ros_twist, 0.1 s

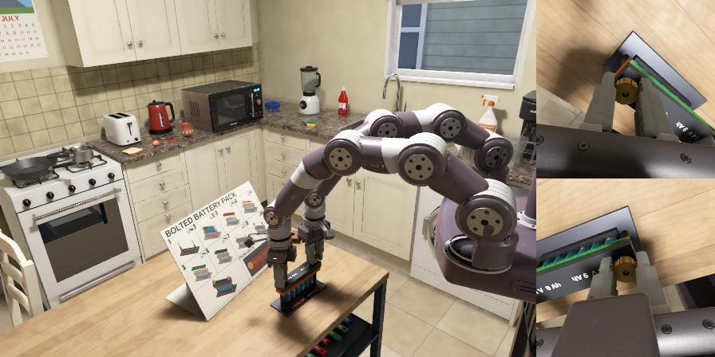R 492 37 109, -1 0 -100, -47 -88 0, 25. L 541 181 110, 0 0 -100, 20 -98 -1, 25. Base. Camera 120 986 831, 44 -80 -40, -88 -46 -5

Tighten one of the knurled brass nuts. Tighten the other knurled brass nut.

right_twist: {linear: {x: 0.000, y: 0.000, z: 0.000}, angular: {x: 0.00, y: 0.00, z: 0.00}}
right_gripper: {position: 0.020}
left_twist: {linear: {x: 0.000, y: 0.000, z: 0.000}, angular: {x: 0.00, y: 0.00, z: 0.00}}
left_gripper: {position: 0.020}
cmd_vel: {linear: {x: 0.000, y: 0.000}, angular: {z: 0.00}}
